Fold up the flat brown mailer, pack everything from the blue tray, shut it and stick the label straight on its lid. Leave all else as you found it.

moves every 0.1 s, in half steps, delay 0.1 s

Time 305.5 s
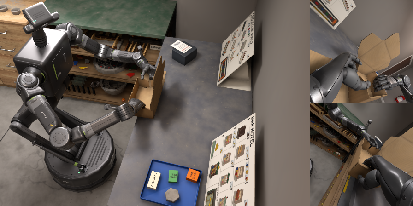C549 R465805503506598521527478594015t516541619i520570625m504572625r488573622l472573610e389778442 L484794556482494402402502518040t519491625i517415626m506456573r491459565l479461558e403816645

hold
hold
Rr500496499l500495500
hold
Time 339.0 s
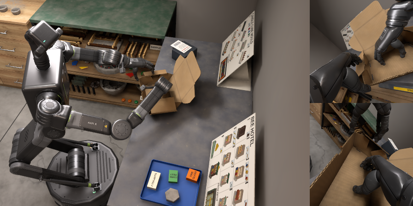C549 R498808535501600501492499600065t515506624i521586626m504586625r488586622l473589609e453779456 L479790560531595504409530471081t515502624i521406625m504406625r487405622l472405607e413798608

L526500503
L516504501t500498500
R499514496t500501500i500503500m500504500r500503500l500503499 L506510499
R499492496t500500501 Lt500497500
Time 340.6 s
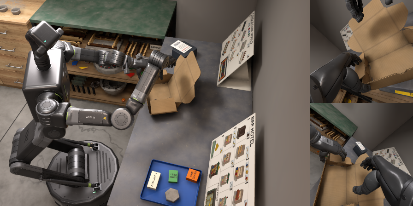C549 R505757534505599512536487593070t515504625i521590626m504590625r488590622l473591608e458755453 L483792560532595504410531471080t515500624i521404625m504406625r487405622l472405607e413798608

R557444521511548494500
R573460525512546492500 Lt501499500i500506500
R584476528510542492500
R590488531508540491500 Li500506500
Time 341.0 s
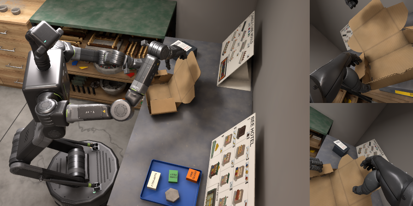C549 R522746539516597517566477571070t515504625i521590626m504590625r488590622l473591608e458746462 L483792560532595504410531471080t515501624i521405625m504406625r487405622l472405607e413798608

R588494532508542489500 Li500506501
R576508530508546489500
R558520527506546491500
R532516516501530494500
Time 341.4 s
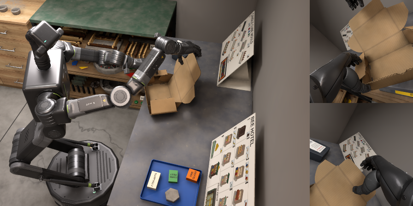C549 R537746545525596516582471549070t515504625i521590626m504589625r488590622l473591608e456742472 L483792560532595504410531471080t515501624i521405625m504406625r487405622l472405607e413798608

hold
R500500498
Lt500498501i499506501
R498500498500500500500
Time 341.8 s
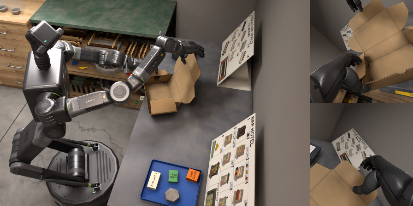C549 R540748546528595513586469542070t515504625i521590626m504589625r488590622l473591608e455741477 L483792560532595504410531471080t516501624i521406625m504406625r487405622l472405607e413798608

R498502500 L498502500
R502516498500502500500e499506494 Lt500498500
R505532495 L498504500t500497500i500503500m500501500r500504500l500503501
R505542495500502500500 Lt500493500i500503500m500502500r500506500l500504502
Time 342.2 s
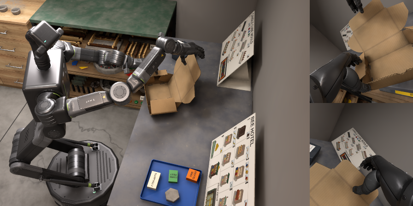C549 R541750546528595513586469541070t515504625i521590626m504589625r488590622l473591608e455741477 L483792560532595504410531471080t515501625i521406626m504406625r487405622l472405607e413798608

R501540496 Lt500489501i500505501m500503500
R480520496 Lt500493501i500504501m500502500
R459498492 Lt500495500i500505500m500502500r500503500l500503501
R441484489 Lt500499500i500504500
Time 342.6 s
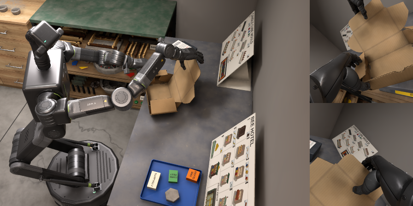C549 R539757545528595513586469540070t515504625i521590626m504589625r488590622l473591608e457746474 L483792560532595504410531471073t515495625i521406626m504408625r488411622l473410609e413798608

R435478488 L498504500t500501500
R427478487i500498500 Lm500501500
R421480486i500497500e502500456 L498504500r500501500l500500499
R419484487i500497500 L498506500502500498500i500503500
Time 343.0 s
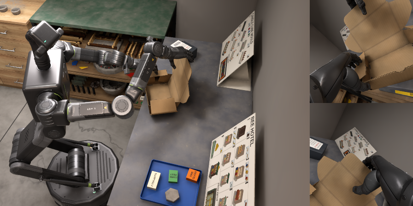C549 R525753543529595513586468540071t515504625i521591625m504589625r488590622l473591608e458749464 L483792560531595504410531471074t515497625i521407625m504410625r488413622l473413610e413798608

R421486488 L496508497503500496500t500500499
R421494488 L496510497501500494500e490504510
R425498488i500499500 L498510500501500492500i500501500
R427502489 L498514500502500490500
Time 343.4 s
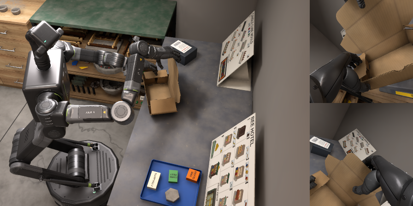C549 R508751540529595513586468540070t515504625i521589625m504589625r488590622l473591608e458750457 L483794560535594505411535471074t515498624i521408625m504409625r488414622l474416611e411799609

R437504490 L498518500502500490500
R463502493 L500520500502500490500t500500501
R488500498 L500520500501500494500
L500516500500500498500m500501501
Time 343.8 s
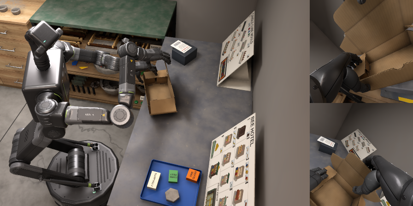C549 R498751538529595513586469540070t515504625i521590625m504589625r488590622l473591608e458752453 L483795560543590507414543472076t515499624i521408625m504408624r488414622l474416611e408801611

Lt500499500
hold
L502512500
hold
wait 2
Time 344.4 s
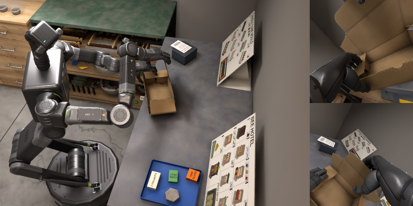C549 R498752539528595513586469540070t515504625i521590625m504589625r488590622l473591608e458751453 L483796560545589507415545472078t515499624i521407625m504407625r488414622l474416611e407802611

R500500500
hold
Ri501498501
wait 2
R534488504 L502514500500500502500
R566472508 L502516500500500498500
R560442503i500498499e500458524 L502518500501502496500
R532422492500496500500t500496500i499504499m500504500r500504500l499504499e496448509 L502518500501500496500
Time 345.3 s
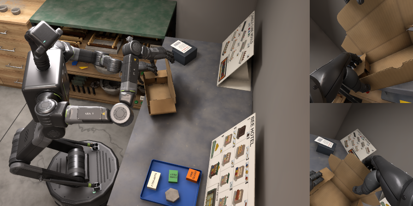C549 R505749539528595513586469540070t515504625i522588626m504589625r488590622l473591608e458750455 L484796560547588507417547472078t515500624i521407625m504407625r488414622l474416611e406803611

R497442463502482498500i499506499
R471480436502464498500l500502499 L500514500500500502500
R462506418502454498500i500502500
R464514418502452498500 L502512498
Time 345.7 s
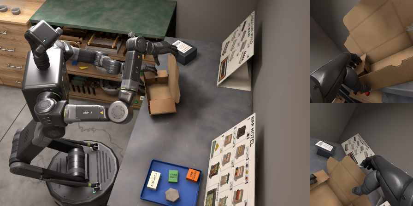C549 R505739533526595517580469551077t515501625i521593625m504593625r488593622l472595607e457746449 L484797560551586507419551472079t515500624i521406625m504406625r488414622l474416611e404803612

R469532423507452497500
R476546429511452494500l500499501
R482560432514454492500
R486570434516456493500l500499500 L502512500499500506500
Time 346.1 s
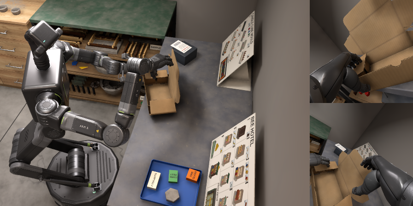C549 R499745518522593529557464573078t515500625i521593625m504593625r488594622l473595607e452758430 L484797560551585508419551472079t514500624i521406625m504406625r488414622l474416611e404803612

R490574435520456493500l500501500
R491574437520456491500
R492580444520458491500
R493588452522460492500
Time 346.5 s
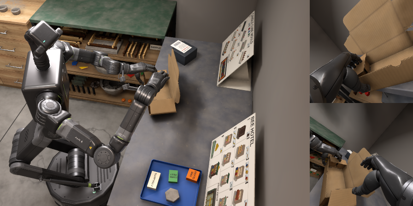C549 R496759504515587547529451582078t515500625i521593625m504593625r488594622l473595607e441775417 L484797560551586508419551472079t514500624i521406625m504406625r488414622l474416611e404803612

R496600467525464494500
R499606482525468496500
R498608500521478498500
R498600512513486498500e478552522
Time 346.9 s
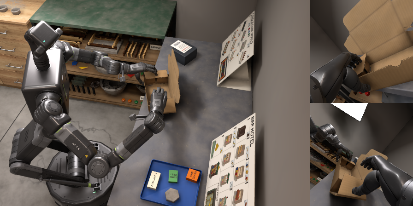C549 R494779497504576564506435576078t515500625i521593625m504593625r488594622l473595607e433791416 L484797560551586508419551472079t514500624i521406625m504405625r488414622l474416611e404803612

R498564512506494499500e488528512
hold
hold
hold
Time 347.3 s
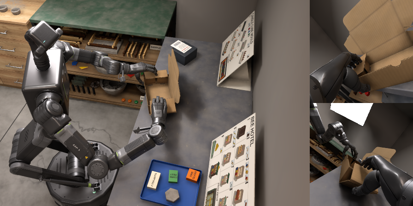C549 R494792499501571570501430571078t515500625i521593625m504593625r488594622l473595607e430799419 L484797560551586508419551472079t514500624i521406625m504406625r488414622l474416611e404803612

R499500518494500501500
R497500536488500500500
R498494542480496500500
R497490540471494501500i500499500
